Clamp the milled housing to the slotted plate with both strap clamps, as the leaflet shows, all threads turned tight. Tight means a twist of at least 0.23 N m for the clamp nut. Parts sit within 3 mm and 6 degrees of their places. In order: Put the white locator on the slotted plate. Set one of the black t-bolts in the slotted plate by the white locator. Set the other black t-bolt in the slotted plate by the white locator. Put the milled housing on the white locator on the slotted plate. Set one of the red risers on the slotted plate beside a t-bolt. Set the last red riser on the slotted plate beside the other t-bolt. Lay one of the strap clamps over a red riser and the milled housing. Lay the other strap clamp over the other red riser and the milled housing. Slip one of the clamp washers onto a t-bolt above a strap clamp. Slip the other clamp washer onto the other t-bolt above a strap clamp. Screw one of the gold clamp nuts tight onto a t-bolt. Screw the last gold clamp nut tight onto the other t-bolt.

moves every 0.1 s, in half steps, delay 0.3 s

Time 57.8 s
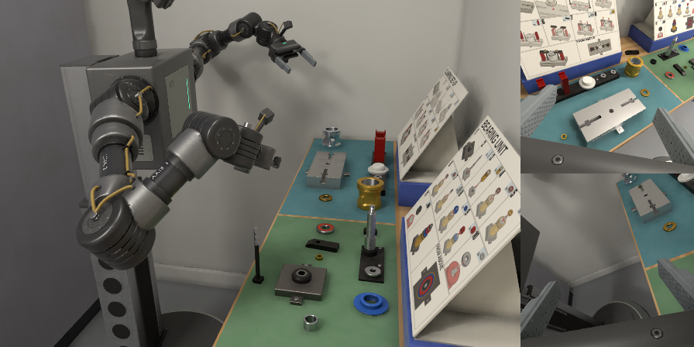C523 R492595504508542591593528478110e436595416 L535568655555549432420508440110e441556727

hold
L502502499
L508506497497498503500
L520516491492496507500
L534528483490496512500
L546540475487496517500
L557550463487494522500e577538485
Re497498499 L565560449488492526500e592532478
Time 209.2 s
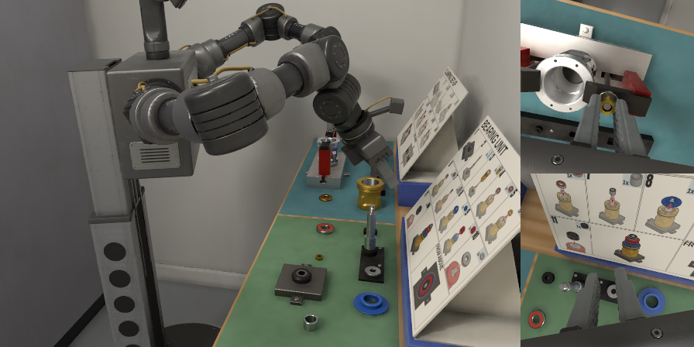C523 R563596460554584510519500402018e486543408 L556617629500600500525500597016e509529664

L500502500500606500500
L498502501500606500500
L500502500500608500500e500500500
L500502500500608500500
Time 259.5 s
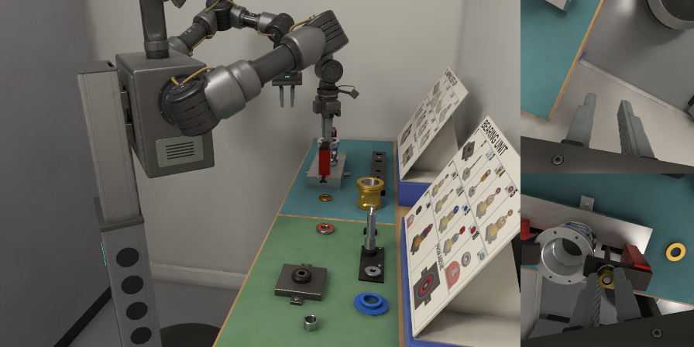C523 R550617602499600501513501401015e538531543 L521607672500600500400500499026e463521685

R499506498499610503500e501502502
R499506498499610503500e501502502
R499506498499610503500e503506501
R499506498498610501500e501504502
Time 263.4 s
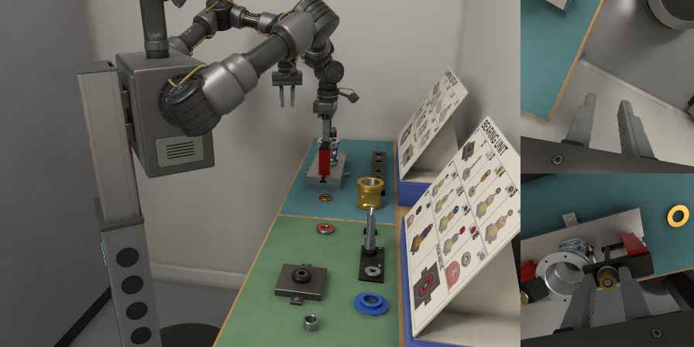C523 R550618602499600500482500402026e532522545 L521607672500600500400500499026e463521685

R500500500502390499500e501502502
R500500500502390499500e500500500
R500500500502390499500e500498500
R499500498502390499500e498498501
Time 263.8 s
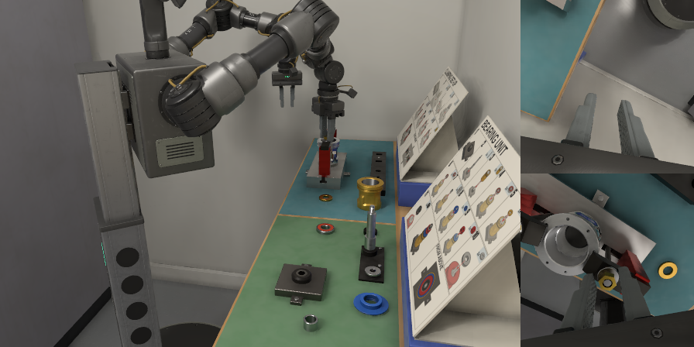C523 R550618603499600501558501419026e532522545 L521607672500600500400500499026e463521685

R499498498502390499500e499498503
R500500500502390499500e502504499
R500500500502390499500e503504501
R500500500500390500500e499500503
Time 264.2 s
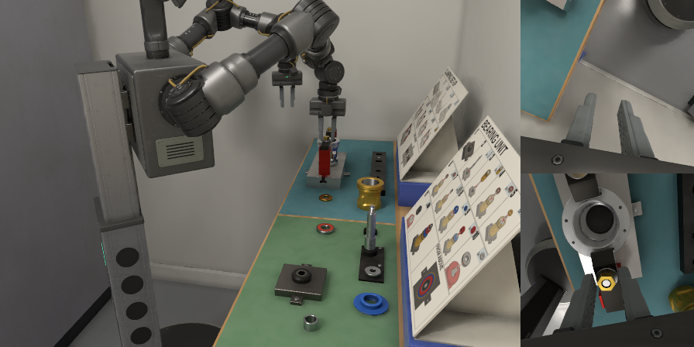C523 R550618602499600501599501485026e532522545 L521607672500600500400500499026e463521685

R500498500502390499500e499498503
R498500501502406499500
R497500499500448500500
R499498498500484500500
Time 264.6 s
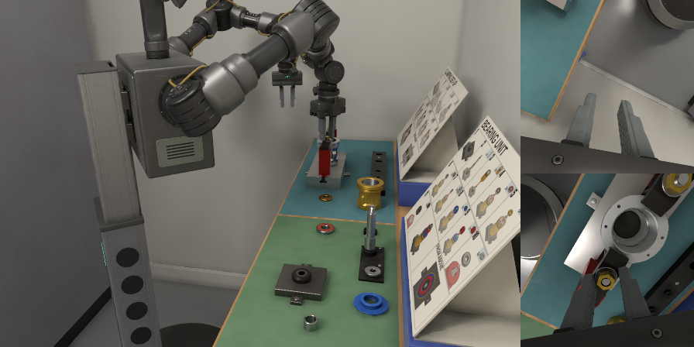C523 R550618602499600500579501561026e532522546 L522607672500600500400500499026e463521685

hold
R500500500500500500473
hold
R500500500
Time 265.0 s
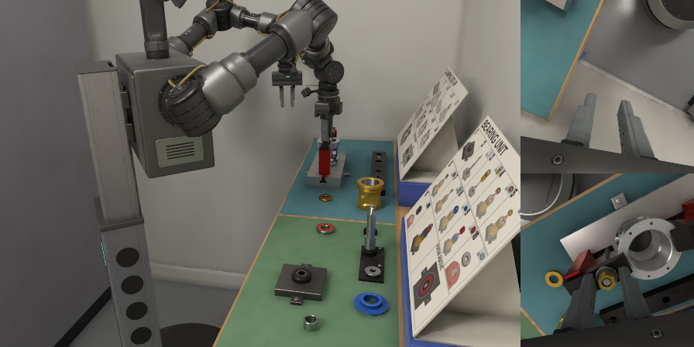C523 R549618602499600500546500589026e531521546 L521607672500600500400500499026e463521685

hold
hold
hold
hold
